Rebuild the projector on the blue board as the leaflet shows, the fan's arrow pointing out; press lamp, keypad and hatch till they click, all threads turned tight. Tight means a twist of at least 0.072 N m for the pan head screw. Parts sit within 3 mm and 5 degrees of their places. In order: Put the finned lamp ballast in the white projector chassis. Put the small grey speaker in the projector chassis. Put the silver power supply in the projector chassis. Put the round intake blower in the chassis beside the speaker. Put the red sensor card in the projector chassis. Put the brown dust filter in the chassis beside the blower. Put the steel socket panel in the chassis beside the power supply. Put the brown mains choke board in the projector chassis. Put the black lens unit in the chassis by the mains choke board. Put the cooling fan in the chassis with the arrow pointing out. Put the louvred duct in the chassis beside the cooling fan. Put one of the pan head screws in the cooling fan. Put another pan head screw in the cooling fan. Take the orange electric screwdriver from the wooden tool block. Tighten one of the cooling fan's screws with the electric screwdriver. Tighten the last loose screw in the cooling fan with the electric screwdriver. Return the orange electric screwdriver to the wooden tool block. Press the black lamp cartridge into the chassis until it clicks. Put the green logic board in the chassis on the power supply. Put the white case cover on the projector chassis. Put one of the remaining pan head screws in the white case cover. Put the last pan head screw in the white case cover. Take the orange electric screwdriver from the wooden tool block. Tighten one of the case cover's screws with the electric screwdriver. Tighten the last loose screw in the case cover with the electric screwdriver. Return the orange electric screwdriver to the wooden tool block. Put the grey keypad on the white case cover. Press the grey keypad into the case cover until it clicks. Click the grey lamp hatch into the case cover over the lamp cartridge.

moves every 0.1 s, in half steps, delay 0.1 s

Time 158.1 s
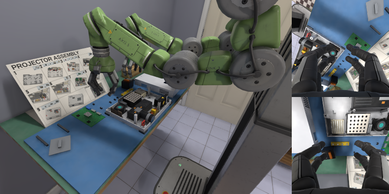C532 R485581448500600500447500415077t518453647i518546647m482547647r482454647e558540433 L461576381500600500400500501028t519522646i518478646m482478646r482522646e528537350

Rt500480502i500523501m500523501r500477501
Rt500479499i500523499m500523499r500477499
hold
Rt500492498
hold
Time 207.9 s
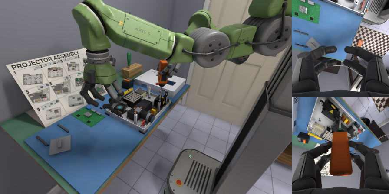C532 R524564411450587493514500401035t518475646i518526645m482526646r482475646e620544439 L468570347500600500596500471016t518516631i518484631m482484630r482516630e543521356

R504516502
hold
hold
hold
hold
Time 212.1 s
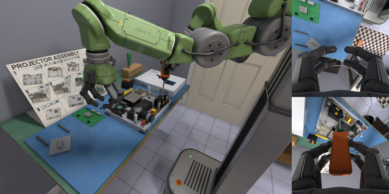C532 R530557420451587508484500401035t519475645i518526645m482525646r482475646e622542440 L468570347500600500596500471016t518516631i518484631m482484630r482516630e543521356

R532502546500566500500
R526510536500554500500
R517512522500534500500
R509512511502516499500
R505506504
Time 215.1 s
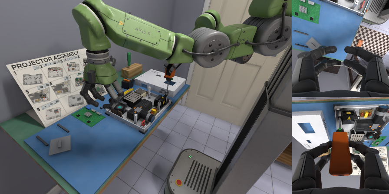C532 R535564429458587527446500416035t519475645i518526645m482526645r482475646e624543441 L468570347500600500596500471016t518516631i518484631m482484630r482516630e543521356

hold
hold
hold
hold
hold
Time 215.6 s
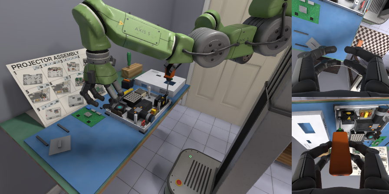C532 R535564429458587527446500416035t519475645i518526645m482526645r482475646e624543441 L468570347500600500596500471016t518516631i518484631m482484630r482516630e543521356

hold
hold
hold
Ri501459480m501459479r501541478
Ri501459480m501459479r501541478
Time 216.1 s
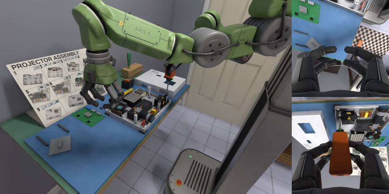C532 R535564429458587527446500416035t519475645i518526645m482526645r482475646e624543441 L468570347500600500596500471016t518516631i518484631m482484630r482516630e543521356

R503508501i501459480m501459479r501541478
R503510501i501459480m501459479r501541478
R506512501i501459480m501459479r501541478
R506516501i501459480m501459479r501541478
Ri501459480m501459479r501541478
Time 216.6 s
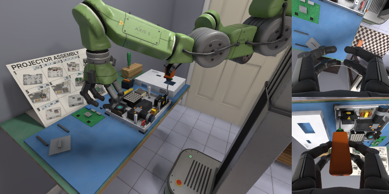C532 R535564429458587527446500416035t519475645i518526645m482526645r482475646e624544441 L468570347500600500596500471016t518516631i518484631m482484630r482516630e543521356

Ri501459480m501459479r501541478
Ri501459480m501459479r501541478
Ri501459480m501459479r501541478
Ri501459480m501459479r501541478
R504514502i501459480m501459479r501541478
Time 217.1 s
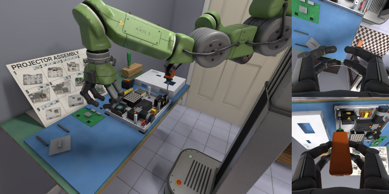C532 R535564429458587527446500416035t519475645i518526645m482526645r482475645e624544441 L468570347500600500596500471016t518516631i518484631m482484630r482516630e543521356

Ri501459480m501459479r501541478
Ri502459480m501459479r501541478
Ri502460481m502459479r502541479
Ri502460481m502458479r502541479
Ri502460481m502458479r502540479
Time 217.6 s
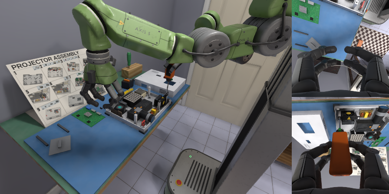C532 R535565429458587527447500415035t518474645i518525645m482526645r482475645e624544441 L468570347500600500596500471016t518516631i518484631m482484630r482516630e543521356

Ri502461482m502458479r502540479
Ri502461482m502458479r502540479
Ri502461482m501458479r501540479
Ri502461482m501458479r501540479
Ri502461482m501458479r501540479
Ri501461482m501458479r501540479
Ri501461482m501458479r501540479
Ri501461482m501458479r501540479
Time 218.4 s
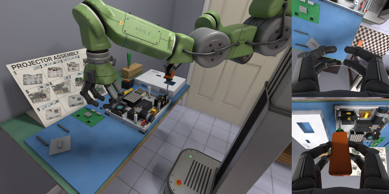C532 R535565429458587526447500415035t518474645i518525645m482526645r482475645e625544441 L468570347500600500596500471016t518516631i518484631m482484630r482516630e543521356

Ri501461482m501458479r501540479
Ri501461482m501458479r501540479
Ri501461482m501458479r501540479
Ri501461482m501458479r501540479
R504510502i501461482m501458479r501540479
R504506502i501461482m501458479r501540479
R504502502499500498500i501461482m501458479r501540479
R504498502500496500500i501461482m501458479r501540479
R504498502500492500500t500530487i501461482m501458479r501541479
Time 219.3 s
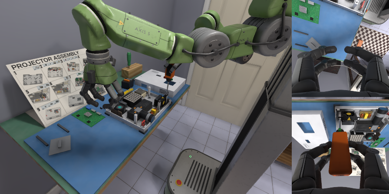C532 R535564429458587525450501413035t518474645i518525645m482526646r482475645e625544441 L468570347501600500596500471016t518516631i518484631m482484630r482516630e543521356

R504496502500488500500i501460481m501458478r501541478
R504494502498488501500i501460481m501458479r501541479
R504492502498492501500i501460481m501458479r501541479
R504482499i501460481m501458479r501541479
R504474499i501460481m501458479r501541479
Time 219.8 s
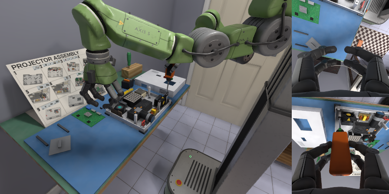C532 R535563429456587521457500410035t518475645i518526645m482526646r482475645e626544442 L468570347500600500596500471016t518516631i518484631m482484630r482516630e543521356

R503472501i501460481m501458479r501541479
R503476501i501460481m501458479r501541479
R503486501i501460481m501458479r501541479
Ri501460481m501458479r501541479
R503496501i501460481m501458479r501541479
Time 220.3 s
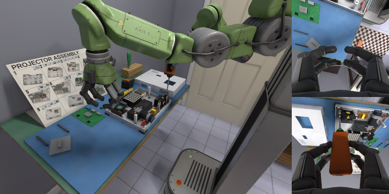C532 R535558429456587521457500410035t518475645i518526645m482526646r482475645e625542441 L468570347500600500596500471016t518516631i518484631m482484630r482516630e543521356

Ri501460481m501458479r501541479
Ri501460480m501458478r501541478
R499498513i501459480m501458478r501541478
R489496531i501460481m501458479r501541479
R475494561501502502500i501460481m501458479r501541479
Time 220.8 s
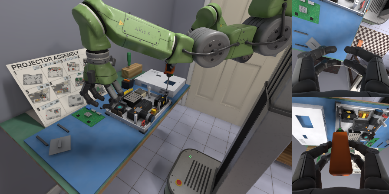C532 R534558432456587521456500410035t518475645i518526645m482526646r482475645e624542441 L468570347500600500596500471016t518516631i518484631m482484630r482516630e543521356

R464494591i501460481m501458479r501541479
R456494608500504500500i501459480m501458478r501541478
R453494614i502459480m501458478r501541478
R452494617503504501500i502460481m501458479r501541479
R450496618503504501500i502460481m501458479r501541479
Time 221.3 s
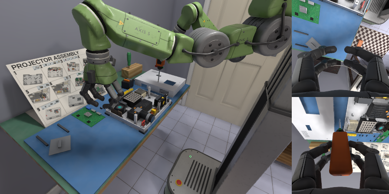C532 R520558463457587523454500411035t518475645i518526645m482526646r482475645e615542444 L468570347500600500596500471016t518516631i518484631m482484630r482516630e543521356

R452496617501504502500i502459481m501458479r501541479 L504498499
R452496617501504502500i502459480m501458478r501541478
R452494617501504502500i502459480m501458478r501541478
R452494617501504502500i502459480m502458478r502541478
R452494617501504502500i502459480m502458478r502541478
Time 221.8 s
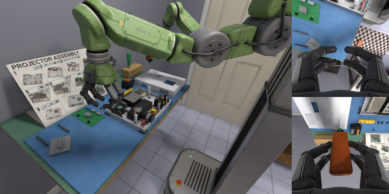C532 R507558491458587524451500413035t518475645i518526646m482526646r482475645e599538454 L468570347500600500596500471016t518516631i518484631m482484630r482516630e544521356

R449496616501504502500i502459480m502458478r502541478
R451496615503504501500i502459480m502458478r502541478
R452494617503504501500i502459480m502458478r502541478
R452492617502504503500t500529488i502459480m502458478r502541479
R453492614502504503500i502459480m502458478r502541479
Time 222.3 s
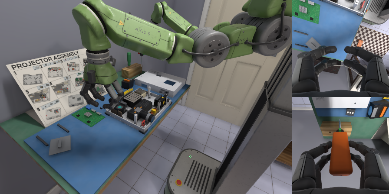C532 R493558523459587526448501415035t518475645i518526646m482526646r482475645e583528470 L468570347500600500596500471016t518516631i518484631m482484630r482516630e544521356

R456498605i502459480m502458478r502541478
R462502592501502502500i502459480m502458479r502541479
R475508561i502459480m502458479r502541479
R488508529501502502500i502459480m502458478r502541479
R498504508i502459480m502458478r502541479
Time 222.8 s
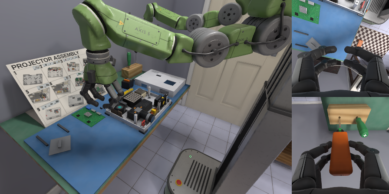C532 R484561544459588526447501416035t518475645i518526646m482526646r482475645e573515483 L468570348500600500596500471016t518516631i518484631m482484630r482516630e544521356

Ri502459480m502458479r502541479
Ri502459480m502458479r502541479
R502496499501500502500i502459480m502458478r502541479
Ri502459480m502458478r502541479
R502498499i502459480m502458478r502541479
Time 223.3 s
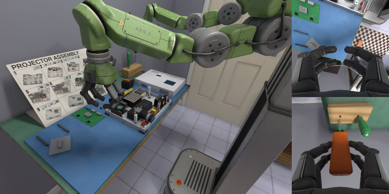C532 R484561544459587527446501416035t518475645i518526646m482526646r482475645e573515483 L468570347500600500596500471016t518516631i518484631m482484630r482516630e544521356

R503498498i502459480m502458479r502541479
R503500498i502459480m502458479r502541479
R503506498500502500500i502459480m502458478r502541479
R504512499497502499500i502459480m502458478r502541479
R504514499i502459480m502458478r502541479
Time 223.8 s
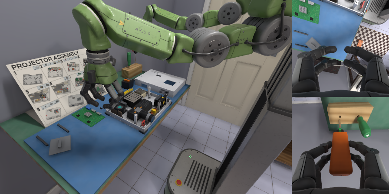C532 R484563544459587527446500416035t518475645i518526646m482526646r482475645e573515483 L468570347500600500596500471016t518516631i518484631m482484630r482516630e544521356

R503516501i502459480m502458479r502541479
R503524498i502459480m502458479r502541479
R503530498i502459480m502458478r502541479
R503540498i502459480m502458478r502541479
R506556498i502459480m502458478r502541479
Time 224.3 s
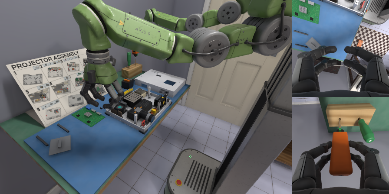C532 R483568544458587527446500416035t518475645i518526645m482526646r482475645e573515483 L468570347500600500596500471016t518516631i518484631m482484630r482516630e544521356

R509574496
R509588496
R497532507t500529487i500459479m500459479
R504514499
hold
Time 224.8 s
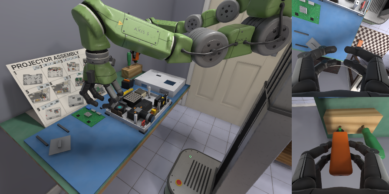C532 R484581544460588526446500416035t518475645i518526645m482526646r482475646e573516483 L468570348501600500596499471016t518516631i518484631m482484630r482516630e544521356

hold
hold
hold
hold
hold
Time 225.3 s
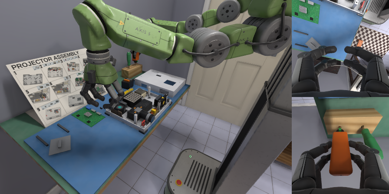C532 R484581544459588526446500416035t518475645i518526645m482526646r482475646e573516483 L468570347501600500596500471016t518516631i518484631m482484630r482516630e544521356

R503500498t500518494i500473490m500473490r500527490
Rt500503499i500495499m500495499r500505499
Rt500499500i500501500m500501500r500499500
Rt500499500i500501500m500501500r500499500
R503500501t500499500i500501500m500501500r500499500
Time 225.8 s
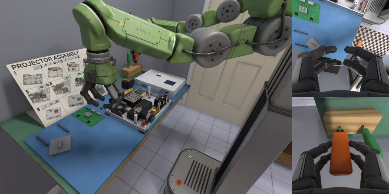C532 R484581544459587526446500416040t518472646i518528646m482528646r482472646e572516483 L468570347500600500596500471016t518516631i518484631m482484630r482516630e544521356

Rt500498500i500502500m500501500r500499500
Rt500492500i500507500m500507500r500492500
Rt500489500i500511500m500512500r500489500
Rt500492501i500508501m500509501
hold
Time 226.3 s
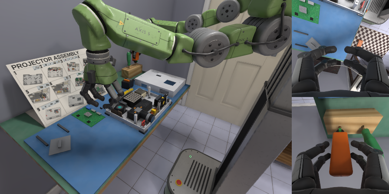C532 R484581544459587526446500416059t518462646i518538646m482538646r482463646e572516483 L468570347500600500596500471016t518516631i518484631m482484630r482516630e544521356

Rm500501500
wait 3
R504496499
R508492497
R510484493
R515472490
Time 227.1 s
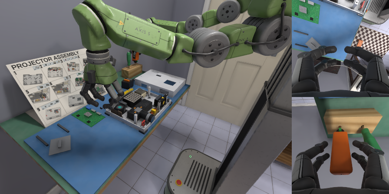C532 R485580543459587526445500416061t518461647i518539647m482539646r482461646e574518482 L468570347500600500596500471016t518516631i518484631m482484630r482516630e544521356

R523458487
R528448484
R526448485
R518460488
R512476492
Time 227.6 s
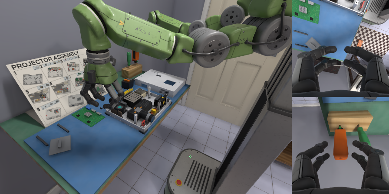C532 R490568540459587527445500416061t518461647i518539647m482539646r482461646e579523479 L468570347500600500596500471016t518516631i518484631m482484630r482516630e544521356

R508490497
R504496499
hold
hold
R503488501
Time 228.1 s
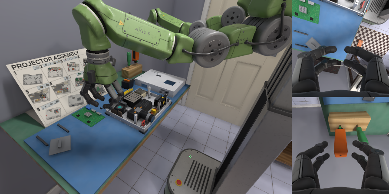C532 R491567539459587526446500416061t518461647i518539647m482539646r482461646e579523479 L468570347500600500596500471016t518516631i518484631m482484630r482516630e544521356

R503476501
R503458501
R502448499
R502454499
R502468499
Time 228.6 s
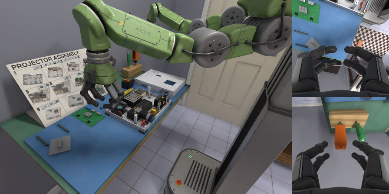C532 R490557539459587526446500416061t518461647i518539647m482539646r482461646e578520480 L468570347500600500596500471016t518516631i518484631m482484630r482516630e544521356

hold
R503494501
hold
hold
hold
B503507500
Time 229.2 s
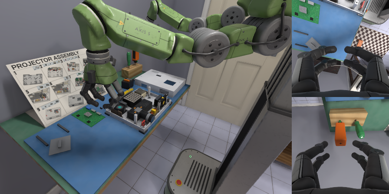C532 R490555540459587526446500416061t518461647i518539647m482539646r482461646e578519480 L468570347500600500596500471016t518516631i518484631m482484630r482516630e544521356

B507520500
B512534500
B515543500
B517547500
B516545500
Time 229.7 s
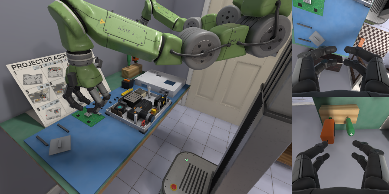C532 R475555528459587526446500416061t518461647i518539647m482539646r482461646e562519468 L453570336501600500596500471016t518516631i518484631m482484630r482516630e528521345

B513538500
B508525500
B503510500
hold
hold
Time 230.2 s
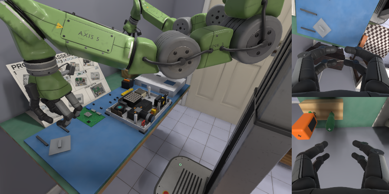C532 R466555521459587526445500416061t518461647i518539647m482539646r482461646e554520461 L444570328500600500596500471016t518516631i518484631m482484630r482516630e520521338

hold
hold
hold
hold
hold
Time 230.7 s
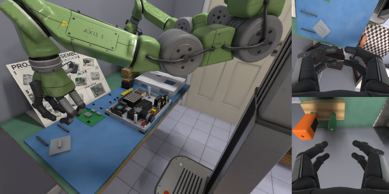C532 R466555521459587526446500416061t518461647i518539647m482539646r482461646e553519461 L444570328501600500596499471016t518516631i518484631m482484630r482516630e519521338

hold
hold
R506514491499500498500t500503500i500497500m500497500r500503501
R504532476497498495500t500508500i500492500m500492500r500508501
R505556453492494488500t500512500i500488500m500488500r500512500
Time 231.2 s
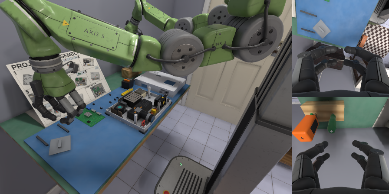C532 R467560518461589524446500416051t518467647i518534647m482534646r482466647e554521460 L444570329500600500596500471016t518516631i518484631m482484630r482516630e519521338

R508572432488494482500t500512500i500488500m500488500r500512500
R514578412487492477500t500504500
R517572401485490474500t500509498i500487497m500488497r500513497
R517568398484490472500t500503500i500498500m500499500r500502500
R516566396484490472500t500504499i500494499m500495499r500506499
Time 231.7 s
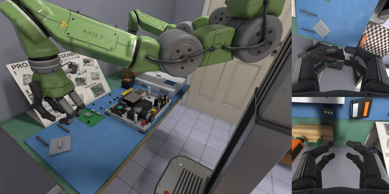C532 R471580492481598510453500411026t518479646i518521646m482521645r482479646e552524452 L444570329500600500596500471016t518516631i518484631m482484630r482516630e519521338

R514566398484490472500t500513495i500481493m500481494r500519493
R514562405487490473500t500502500i500497500m500498500r500502500
R511544429490494480500t500496502i500506502m500505502r500494502
R508528454492496488500
R507512478
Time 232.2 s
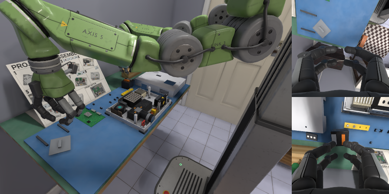C532 R473593473499600500459500409024t518479647i518519646m482520646r482480646e546523446 L444570328501600500596500471016t518516631i518484631m482484630r482516630e519521338

R506502494499498498500
hold
hold
hold
hold
R502498499
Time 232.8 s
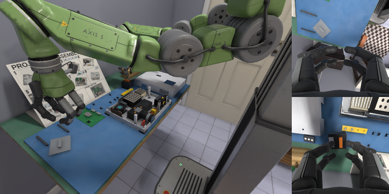C532 R473593473500600500460500408026t518479647i518521646m482521646r482479646e546523446 L444570329500600500596500471016t518516631i518484631m482484630r482516630e519521338

R502498499
R502498499
hold
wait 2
R503506501500502500500
R504516502
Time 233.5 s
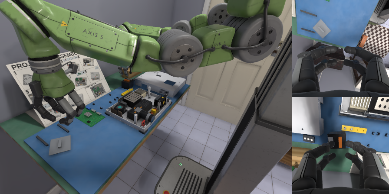C532 R473594472500600500459500409026t518479647i518521646m482521646r482479646e546522446 L444570329500600500596500471016t518516631i518484631m482484630r482516630e519521338

R504532502500502500500
R504542502500502500500
R503542501
R503534501
R503522501
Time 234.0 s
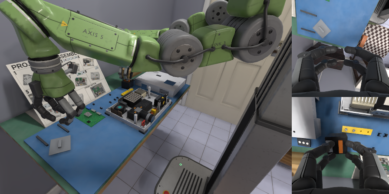C532 R473605473501600500458500409026t518479647i518521646m482521646r482479646e543521447 L444570329500600500596500471016t518516631i518484631m482484630r482516630e519521338

R504512499
R504504499
hold
hold
Ri500501501m500501501
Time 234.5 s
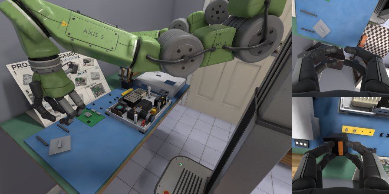C532 R473605473500600500458500409026t518479647i518521646m482521646r482479646e543521447 L444570328500600500596500471016t518516631i518484631m482484630r482516630e519521338

Rt500503500i500498500m500498500r500502500
Rt500505500i500496500m500496500r500504500
Rm500496500
Rt500505500i500496500m500496500r500504500
Rt500506499i500496500m500496500r500504500
Ri500496500m500496500r500504500
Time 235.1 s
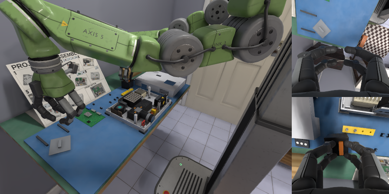C532 R473605473500600501458501409018t519482647i518516646m482516646r482484646e543521447 L444570329500600500596500471016t518516631i518484631m482484630r482516630e519521338

Rt500506499i500496500m500495500r500504500
Rt500504500i500496500r500504500
Rt500504500i500496500m500496500r500504500
Rt500499500i500496500m500500501r500499500
Rt500505498i500492497m500491497r500508497
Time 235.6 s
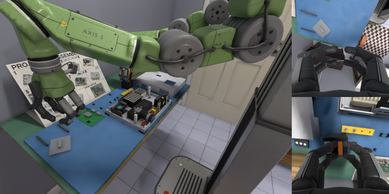C532 R473605473500600500458500409010t519486647i518512647m482513647r482487647e543521447 L444570328500600500596500471016t518516631i518484631m482484630r482516630e519521338

Rt500512495i500483492m500483492r500517492
Rt500518492i500477488m500476488r500524488
Rm500477488
R506500501t500516492
R507490500
R506476498500498500500
R510456493501486502500t500510495i500484493m500484493r500515493
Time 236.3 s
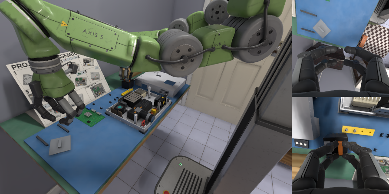C532 R473604473500600500458500409006t519489646i518511646m482511646r482489646e544522447 L444570329501600500596500471016t518516631i518484631m482484630r482516630e519521338

R517446486500472500500
R529456474500450500500t500511495i500483492m500483492r500516492
R536468467500432500500t500513494i500481491m500481491r500519491
R540478462499422498500t500515493i500479489m500479489r500521489
R540478462499420498500t500516493i500478489m500478489r500522489
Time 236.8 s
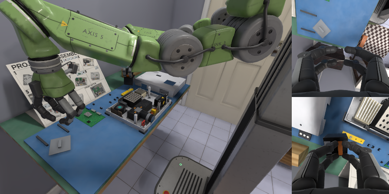C532 R480594466499600500506500400007t519488646i518511646m482511646r482489646e554529441 L444570328501600500596500471016t518516631i518484631m482484630r482516630e519521338

R541480461499418498500
R541482461502418499500
R541482461502418499500
R541482461499418498500
R540482462499418498500
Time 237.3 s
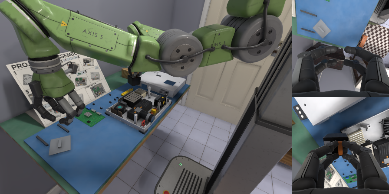C532 R490589456499600500572501431006t519489646i518511646m482511646r482489646e565533435 L444570329501600500596500471016t518516631i518484631m482484630r482516630e519521338

R540482462499418498500
R540482462499418498500
R541482461500420500500
R541486461500420500500
R540490462499420498500
